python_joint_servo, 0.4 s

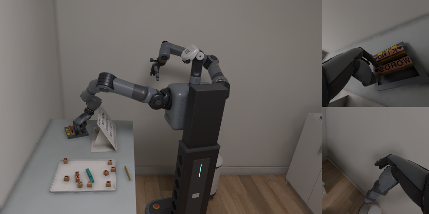R joints 103 38 -63 93 -107 95 -106, 498 85 331, 0 0 -100, 100 0 0, 96, tips 17 -13 122, 29 106 123, 6 107 125, -18 107 121. L joints -4 114 -34 95 -103 67 -58, 326 630 32, 1 0 -100, 40 -92 1, 11, tips 17 -27 123, 25 -64 125, 6 -45 63, -14 -43 57. Torso joints 627. Base. Camera -1256 693 959, 85 -32 -42, -32 -94 8
right.servo_j([1.799, 0.665, -1.091, 1.621, -1.875, 1.665, -1.845])
right.gripper.move(0.096)
right.move_thumb(0.017, -0.013, 0.122)
right.move_index(0.029, 0.106, 0.123)
right.move_middle(0.006, 0.107, 0.125)
right.move_ring(-0.018, 0.107, 0.121)
left.servo_j([-0.067, 1.995, -0.602, 1.660, -1.798, 1.165, -1.006])
left.gripper.move(0.011)
left.move_thumb(0.017, -0.027, 0.123)
left.move_index(0.025, -0.064, 0.125)
left.move_middle(0.006, -0.045, 0.063)
left.move_ring(-0.014, -0.043, 0.057)
torso.move(0.627)
base.move(0.000, 0.000, 0.000)

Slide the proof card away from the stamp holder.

right.servo_j([1.798, 0.667, -1.091, 1.623, -1.874, 1.665, -1.844])
left.servo_j([-0.059, 2.084, -0.621, 1.687, -1.718, 1.142, -1.029])
left.gripper.move(0.018)
left.move_thumb(0.017, -0.023, 0.123)
left.move_index(0.025, -0.070, 0.125)
left.move_middle(0.006, -0.045, 0.071)
left.move_ring(-0.014, -0.040, 0.064)
